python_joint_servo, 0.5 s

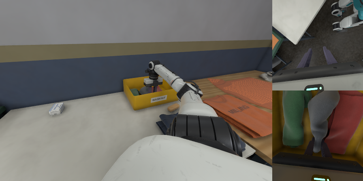R joints -14 76 39 61 66 -104 8, 267 -741 29, 0 0 -100, -72 -69 0, 26. L joints 96 72 -58 118 108 -112 -39, 365 315 222, 15 -10 -98, -99 -1 -15, 51. Torso joints 283. Base. Head -66 29. Camera 107 -83 460, 36 -80 -48, -91 -41 0
right.servo_j([-0.249, 1.326, 0.684, 1.067, 1.145, -1.816, 0.137])
right.gripper.move(0.026)
left.servo_j([1.683, 1.254, -1.012, 2.059, 1.893, -1.956, -0.674])
left.gripper.move(0.051)
torso.move(0.283)
base.move(0.000, 0.000, 0.000)
head.move(-1.150, 0.499)

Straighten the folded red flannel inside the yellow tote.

right.servo_j([-0.284, 1.283, 0.776, 1.132, 1.101, -1.890, 0.147])
right.gripper.move(0.024)
